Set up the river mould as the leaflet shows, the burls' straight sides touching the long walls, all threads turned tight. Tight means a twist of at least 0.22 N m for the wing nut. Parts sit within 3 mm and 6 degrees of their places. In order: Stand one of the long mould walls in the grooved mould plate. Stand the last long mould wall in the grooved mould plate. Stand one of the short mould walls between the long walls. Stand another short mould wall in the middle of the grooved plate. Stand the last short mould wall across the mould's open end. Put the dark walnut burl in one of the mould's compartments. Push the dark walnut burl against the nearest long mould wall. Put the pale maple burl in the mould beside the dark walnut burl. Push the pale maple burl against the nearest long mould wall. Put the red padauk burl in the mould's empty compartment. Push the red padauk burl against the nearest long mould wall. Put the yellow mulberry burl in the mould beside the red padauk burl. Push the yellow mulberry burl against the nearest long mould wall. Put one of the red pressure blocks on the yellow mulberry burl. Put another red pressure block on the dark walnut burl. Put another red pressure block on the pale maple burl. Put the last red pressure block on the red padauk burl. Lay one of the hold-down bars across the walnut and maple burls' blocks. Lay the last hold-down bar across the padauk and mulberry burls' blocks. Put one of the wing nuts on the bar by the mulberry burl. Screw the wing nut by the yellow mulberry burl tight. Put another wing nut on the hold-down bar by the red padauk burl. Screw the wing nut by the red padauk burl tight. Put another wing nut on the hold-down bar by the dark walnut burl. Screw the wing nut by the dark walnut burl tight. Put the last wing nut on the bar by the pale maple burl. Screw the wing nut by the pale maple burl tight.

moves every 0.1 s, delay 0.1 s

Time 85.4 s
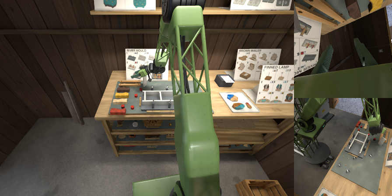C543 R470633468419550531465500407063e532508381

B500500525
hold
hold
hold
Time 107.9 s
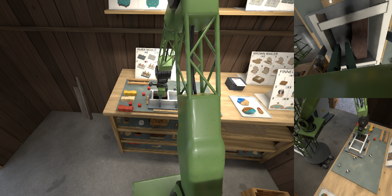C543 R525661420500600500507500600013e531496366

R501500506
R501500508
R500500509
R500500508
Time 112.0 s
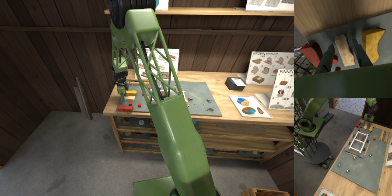C543 R454666429500600500507500600052e487509368

R500500500500500500460
R500500500500500500460
R500500500500500500460
R500500500
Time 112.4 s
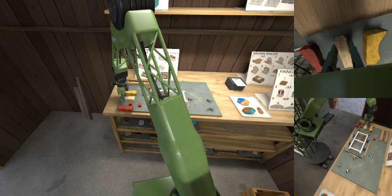C543 R454666429500600500507500600031e486510369

hold
R500499500
R500495500
R503488500
R514475499
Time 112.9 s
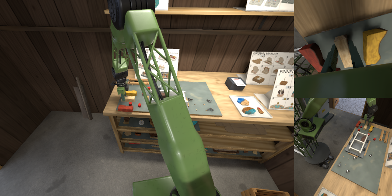C543 R454666429500600500507500600031e487509368

R528462497
R544455496
R555458495
R561471494
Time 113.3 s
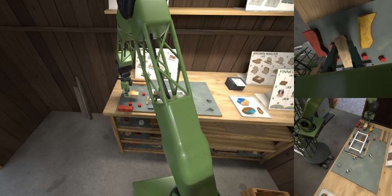C542 R465651428500600501507499600031e497499361

R562484494
R562494495
R562498494
R560500494
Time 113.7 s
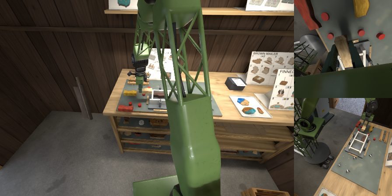C543 R491643425499600500507500600031e514491354

R556500495
R542500496
R526502498
R512508499
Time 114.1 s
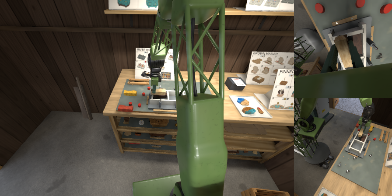C543 R514643423499600500507500600031e527488353

R504513500
R500510500
hold
hold
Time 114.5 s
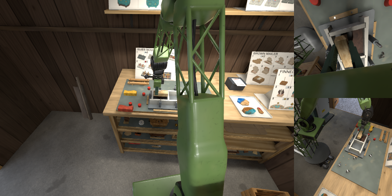C543 R517647422500600500507500600031e528490356

hold
R500503500
R500507500500500499500
R500509500
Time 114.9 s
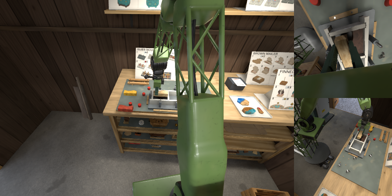C543 R517647423500600500507500600031e528490356

R500509500
R501510500
R500512500
R500513500
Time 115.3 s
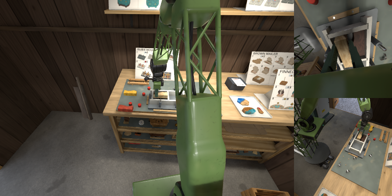C543 R517651423501600500507500600031e527492359

R500512500
R500512500
R500512500
R500512500
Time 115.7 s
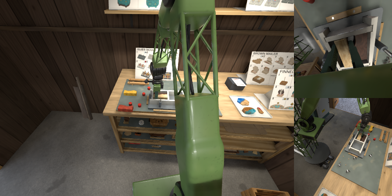C543 R517657423501600500507500600031e526495363

R500510500
R500507500
hold
R500501500
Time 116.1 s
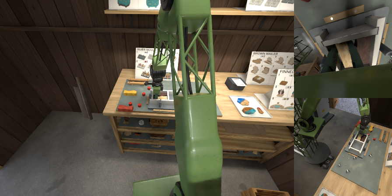C543 R517661423501600500507500600031e526497367

hold
hold
R501501500500500500510
R501501500500500500506
R500500500
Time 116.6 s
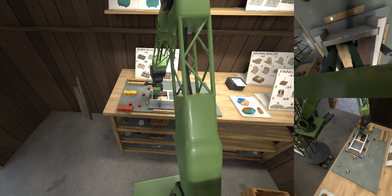C543 R517662423501600500507500600033e526497367

hold
R500499500
R500494500
R500487500
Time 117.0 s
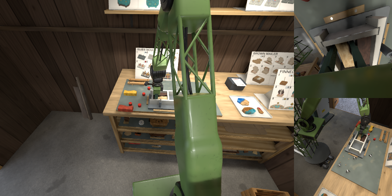C543 R517662423501600500507500600037e526497367

R500478500
R500474500
R500481499
R500492496500500500529
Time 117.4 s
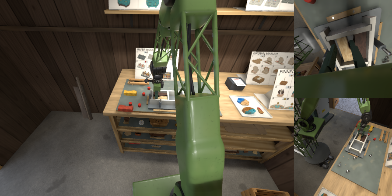C543 R517653423501600500507500600037e527493361

R500499492
R500500489500500501500
R499500493
R500500498
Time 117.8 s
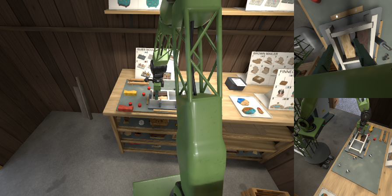C542 R517651420500600500507500600065e527491358

hold
hold
R500505500
R499511500
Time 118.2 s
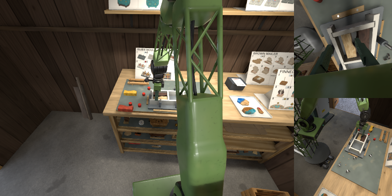C543 R517651419500600500507500600066e527491357

R500517500
R500520500
R500515500
R499507500
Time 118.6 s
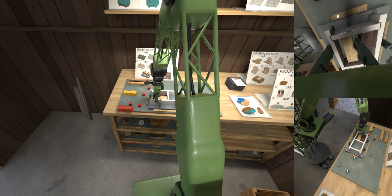C543 R517658419500600500507500600066e527494362

R500501497
R500500496
R500500494
R499500492
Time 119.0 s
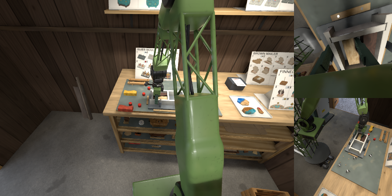C543 R517659418500600500507500600066e526495363

R499500491
R500500492
R500500495
hold
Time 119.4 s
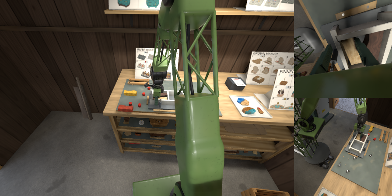C543 R517659415500600500507500600066e526494362

hold
R500500499
hold
hold
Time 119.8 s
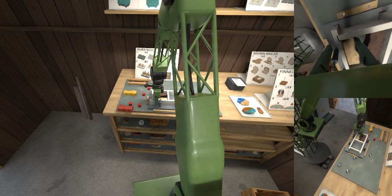C543 R517659414500600500507500600066e526493361

R500500501
R500499502
R500495502
R500488501
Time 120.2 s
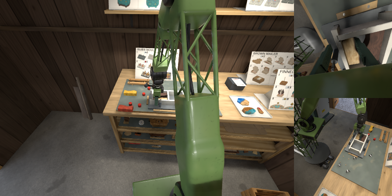C543 R517659414500600500507500600066e526493361

R500475500
R500466500
R500469500
R500481500
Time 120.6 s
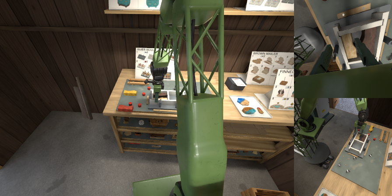C543 R517650415500600500507500600066e527488354

R500492501
hold
hold
R500500500
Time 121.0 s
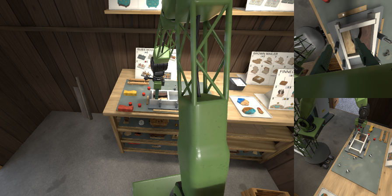C543 R517644415500600500507500600066e528486350

B500500501
B500500508
B500500519
B500500524
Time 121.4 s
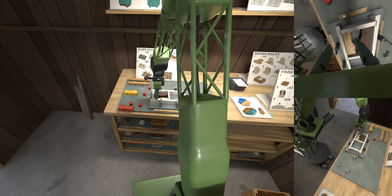C543 R517644415500600500507500600066e529486350

B500500516
hold
hold
hold
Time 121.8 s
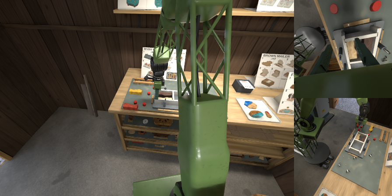C543 R517644415500600500507500600066e528486350

hold
R494501499500500500486
R486502497500501500500
R469504494500502500500
